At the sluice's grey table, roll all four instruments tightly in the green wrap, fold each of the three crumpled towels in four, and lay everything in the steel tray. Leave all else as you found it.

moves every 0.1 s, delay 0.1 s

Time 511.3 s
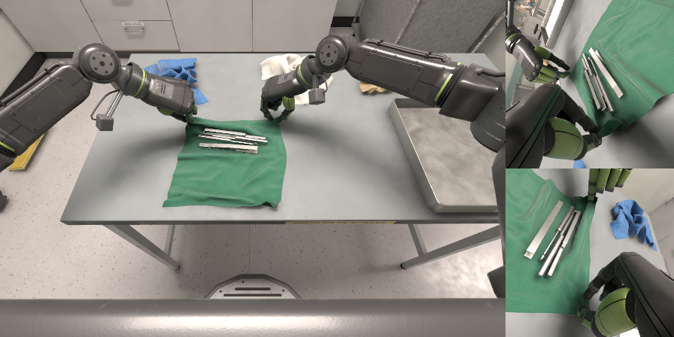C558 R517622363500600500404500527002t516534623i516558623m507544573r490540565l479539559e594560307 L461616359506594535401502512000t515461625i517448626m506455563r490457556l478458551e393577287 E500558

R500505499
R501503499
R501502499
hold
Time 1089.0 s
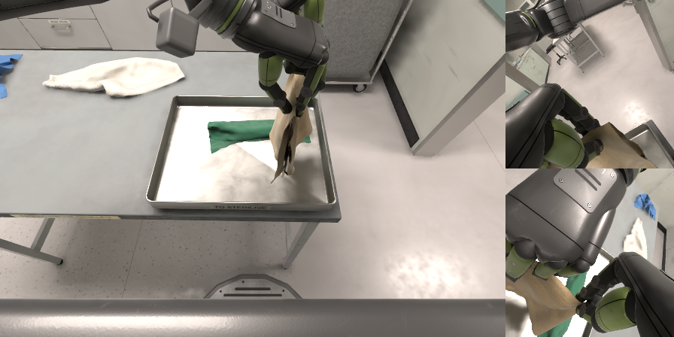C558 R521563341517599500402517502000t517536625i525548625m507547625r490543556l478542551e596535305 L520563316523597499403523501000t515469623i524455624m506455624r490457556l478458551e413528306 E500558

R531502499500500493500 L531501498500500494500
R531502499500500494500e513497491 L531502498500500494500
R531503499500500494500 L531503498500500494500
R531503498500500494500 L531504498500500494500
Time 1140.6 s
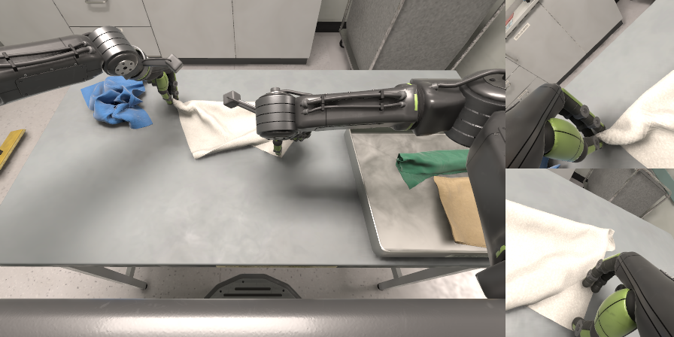C558 R522622344500600501550499586042t515518624i524575625m506576625r490540566l478539560e585561311 L447616379500600500485500401000t515465626i527451625m506450627r490457556l478459551e396550297 E500558

R501503499
R501503499
hold
hold
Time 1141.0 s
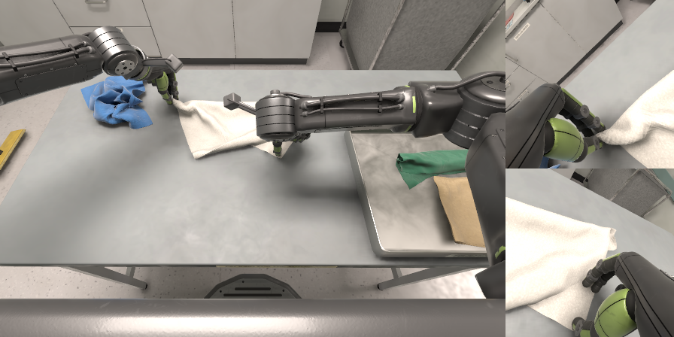C558 R522623344500600501551499586042t515518624i524575625m506576625r490540566l478539560e585562311 L447616379500600500485500401000t515465626i527451625m506450627r490457556l478459551e396550297 E500558

hold
Rt500504500i500495500m500495500
hold
Ri500495500
Rt500504500i500495500m500496500
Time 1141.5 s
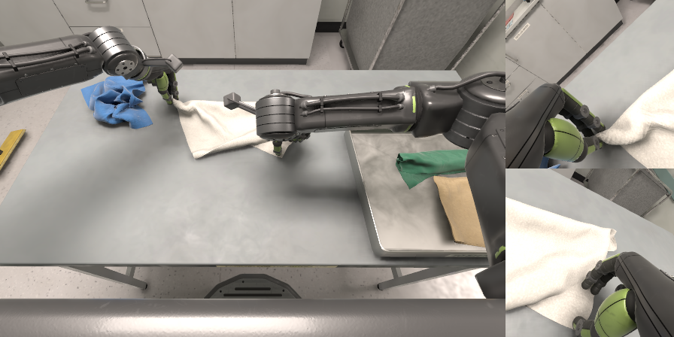C558 R522623344500600501550499586037t515520624i524571625m506572625r490540566l478539560e585562311 L447616379500600500485500401000t515465626i527451625m506450627r490457556l478459551e396550298 E500558

Ri500495500m500496500
Rt500499500i500495500m500496500
Ri500495500m500496500
Ri500495500m500496500
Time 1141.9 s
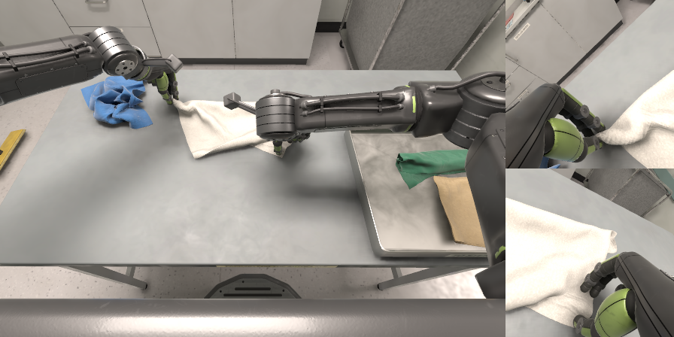C558 R522623344500600501551499586031t515521624i524566625m506568625r490540566l478539560e585562311 L447616379500600500485500401000t515465626i527451625m506450627r490457556l478459551e396550298 E500558

Ri500495500m500496500
Ri500494500m500496501
Ri500494500m500496501
Ri500494500m500495500
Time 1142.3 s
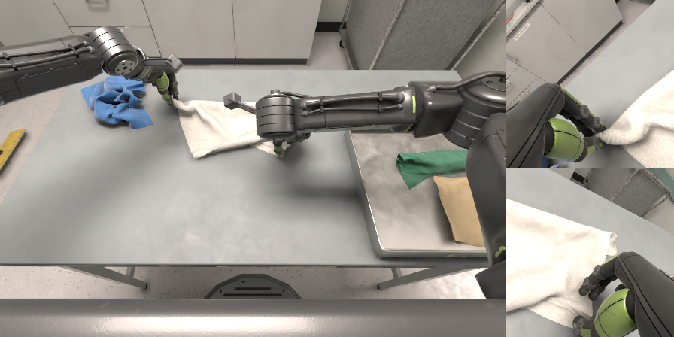C558 R522623344500600501551499586026t515520624i524560626m506562625r490540566l478539560e585562311 L447616379500600500485500401000t515465626i527451625m506450627r490457556l478459551e396550297 E500558

Ri500494500m500495500
Ri500494500m500495500
Ri500494499m500495500
Ri500494499m500495500
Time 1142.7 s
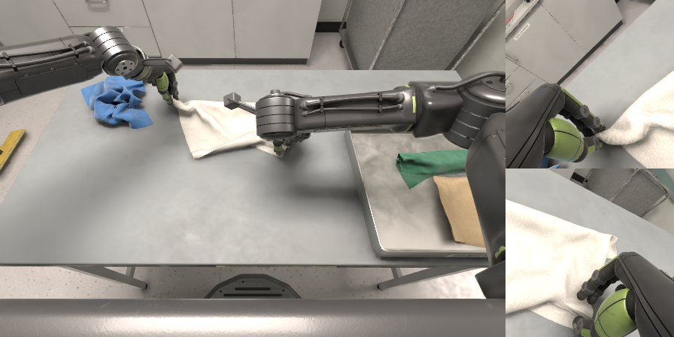C558 R522623344500600501551499586019t515520624i524553626m506556625r490540566l478539560e585562311 L447616379500600500485500401000t515465626i527451625m506450627r490457556l478459551e396550297 E500558

Ri500495499m500495500
Rm500495500
Rm500495500
Rt501513498i498495498m499496498r500500499l501500499
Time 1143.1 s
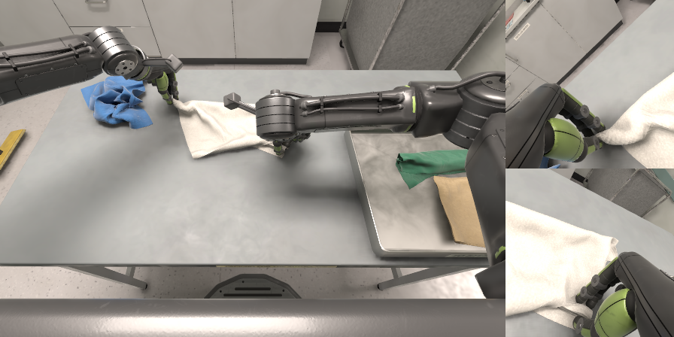C558 R522623344500600501551499586013t515520624i524548625m506549625r490540566l478539560e585562311 L447616379500600500485500401000t515465626i527451625m506450627r490457556l478459551e396550297 E500558

Rt502524495i496491496m499493495r500500497l501500497
Rt503532491i495487494m499490493
Rm499490494r500500497l501500497
Rt502525492m499489495r500500497l501500497
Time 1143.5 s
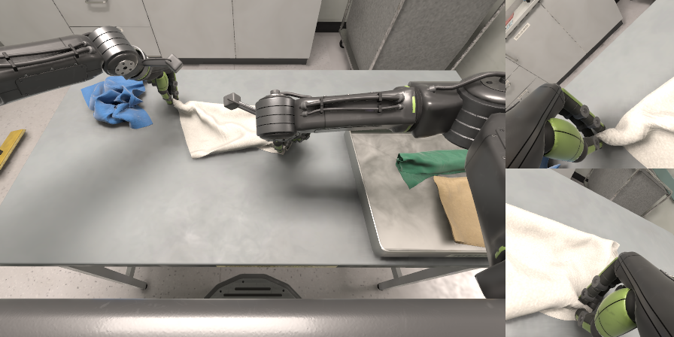C558 R522624344500600501551499586000t517530623i522544624m505545623r490540563l479539557e585562311 L447616379500600500485500401000t515465626i527451625m506450627r490457556l478459551e396550298 E500558

Rt501525491
Rm499489495r500500497l500500498
Rt501526490r500500497l500500498
Rm499490494l500500498
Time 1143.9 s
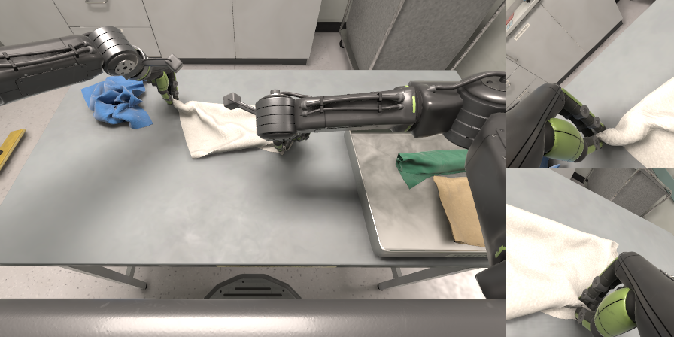C558 R522623344500600501551499586000t517531623i521544624m506544623r490540560l479539554e584562311 L447616379500600500485500401000t515465626i527451625m506450627r490457556l478459551e396550298 E500558

Rr500501498l500501498
Ri497489494
Rl500501499
Rr499501499l500501499
Rt500526490
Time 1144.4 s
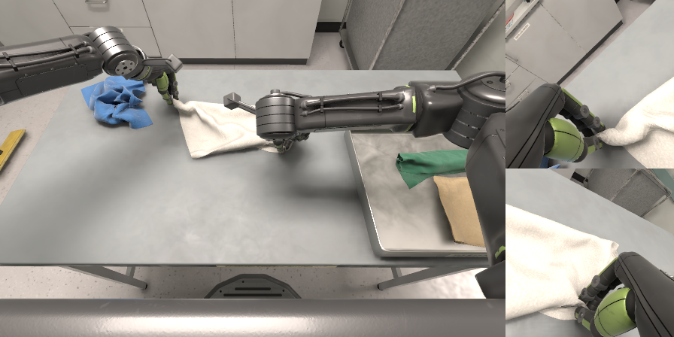C558 R522623344500600501551499586000t518531623i523545624m505543623r491541558l479540552e585562311 L447616379500600500485500401000t515465626i527451625m506450627r490457556l478459551e396550298 E500558

Ri495489494r499501499l500501499
Ri495489495r500501499l500501499
Rr500502499
hold
Ri496488494
